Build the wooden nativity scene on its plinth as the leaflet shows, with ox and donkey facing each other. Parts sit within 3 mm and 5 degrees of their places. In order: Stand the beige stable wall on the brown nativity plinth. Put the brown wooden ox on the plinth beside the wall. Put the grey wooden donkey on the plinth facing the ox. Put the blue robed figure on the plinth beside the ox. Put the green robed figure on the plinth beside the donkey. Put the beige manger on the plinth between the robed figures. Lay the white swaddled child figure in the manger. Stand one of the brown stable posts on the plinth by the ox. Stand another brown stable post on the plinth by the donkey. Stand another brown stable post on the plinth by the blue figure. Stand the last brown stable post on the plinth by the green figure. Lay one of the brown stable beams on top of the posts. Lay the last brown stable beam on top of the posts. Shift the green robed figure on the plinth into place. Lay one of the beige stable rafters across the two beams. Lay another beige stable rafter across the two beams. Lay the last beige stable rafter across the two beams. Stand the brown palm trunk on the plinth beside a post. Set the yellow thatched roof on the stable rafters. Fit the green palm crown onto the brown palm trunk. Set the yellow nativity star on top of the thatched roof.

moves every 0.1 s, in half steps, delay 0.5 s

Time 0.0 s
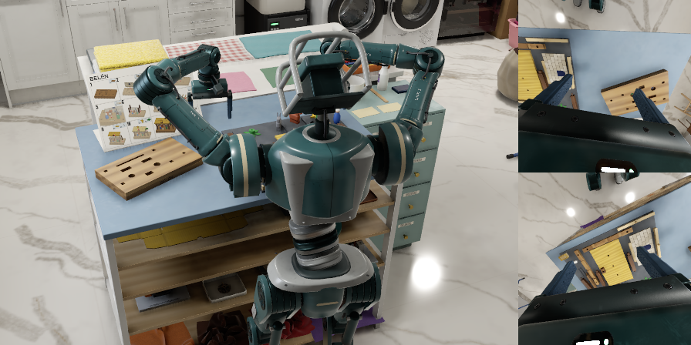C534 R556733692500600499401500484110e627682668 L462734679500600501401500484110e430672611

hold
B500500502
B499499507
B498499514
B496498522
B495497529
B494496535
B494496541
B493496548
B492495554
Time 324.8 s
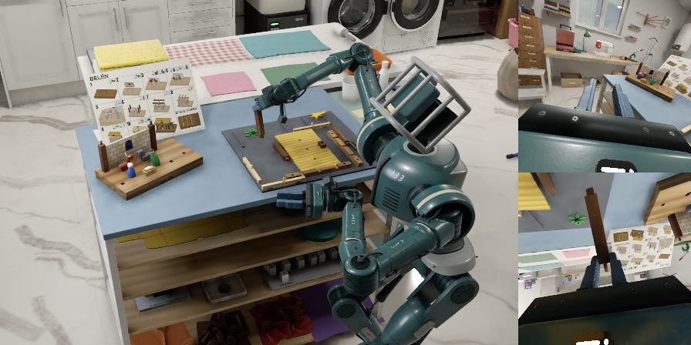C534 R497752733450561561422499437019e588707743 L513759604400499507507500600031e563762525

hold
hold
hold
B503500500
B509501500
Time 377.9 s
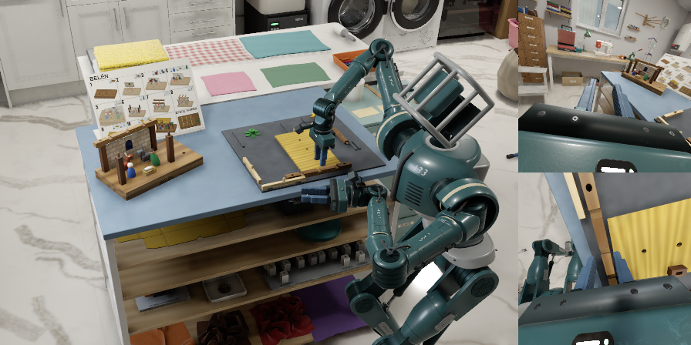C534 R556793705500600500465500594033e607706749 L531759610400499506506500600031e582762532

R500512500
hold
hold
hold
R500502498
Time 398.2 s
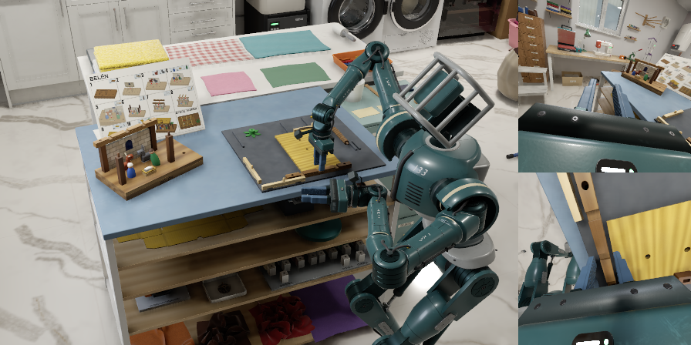C534 R555799705500600500465500594033e604709751 L531759610400499506506500600031e582762532

R500508500
R500508500500498498500
R500510500
R500510500500500500500
R500510500
R500510500
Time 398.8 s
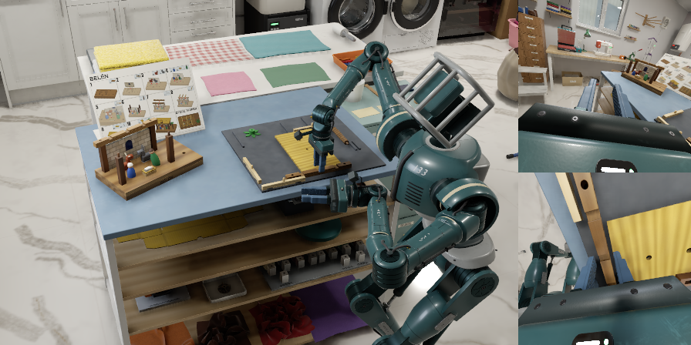C534 R555800705500600500466500594033e604709751 L531759610400499506506500600031e582762532

R500510500
R500510500
R500500500
hold
hold
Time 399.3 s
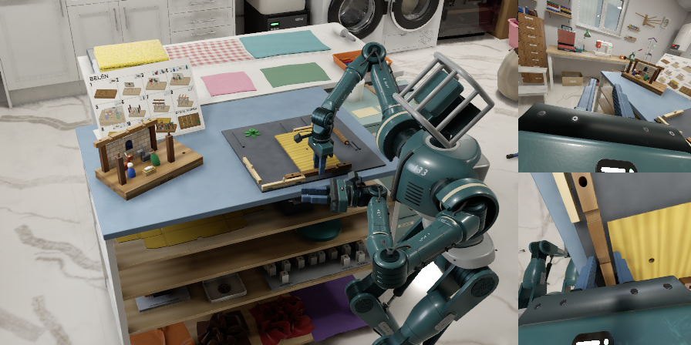C534 R555803705501600499465501594033e602710751 L531759610400499506506500600031e582762532

hold
hold
hold
R500494502
R500488502
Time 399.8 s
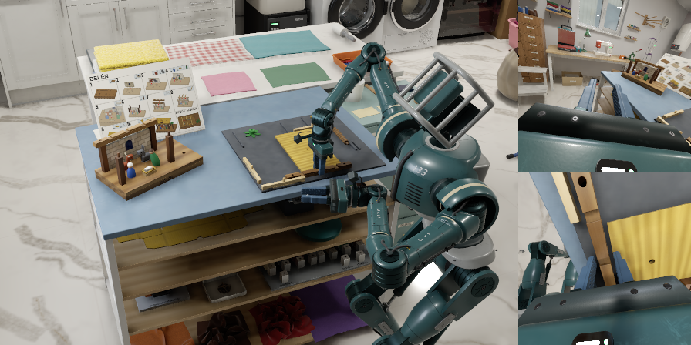C534 R555803705501600500465500594033e602710751 L531759610400499506506500600031e582762532

R500478500
R500472500
R500468500
R500470500
R500476500
R500484500
hold
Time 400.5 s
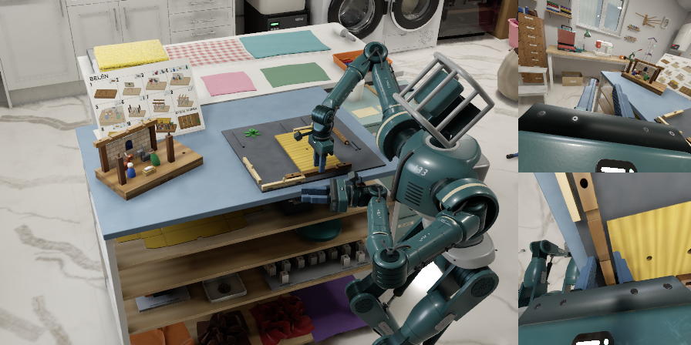C534 R555799705501600499465501594033e603710751 L531759610400499506506500600031e582762532

hold
hold
R500500500502502500500
R500500498
hold
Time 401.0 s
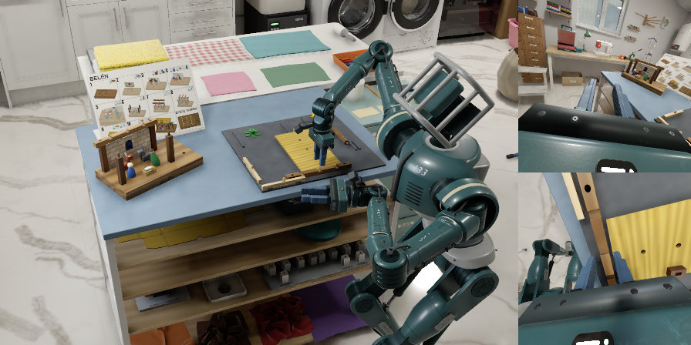C534 R555793705501600499465501594033e607708751 L531759610400499506506500600031e582762532

R501500498
hold
hold
hold
hold
hold
